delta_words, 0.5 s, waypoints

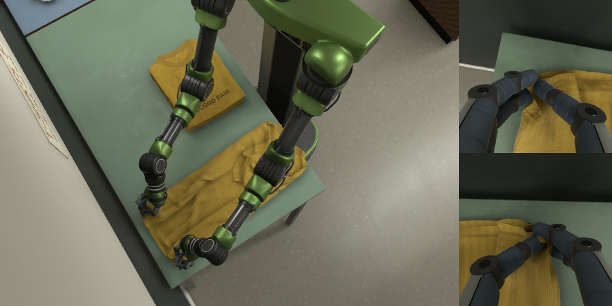R -339 1864 345, -42 84 -35, -64 0 77, 0, tips 0 1 143, 12 5 148, -12 17 144. L -205 1862 159, -41 86 -32, -61 1 79, 0, tips 0 6 146, 12 -6 148, -12 -8 147. Base. Camera 2715, -1 96 29, 100 1 0

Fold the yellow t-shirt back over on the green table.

R right 4 up 21 away 2 tipnear 1 tipleft 1t500506498i500486494m500499500 L right 4 up 21 away 3 tipnear 2 tipleft 3t500488494i500511495m500511495
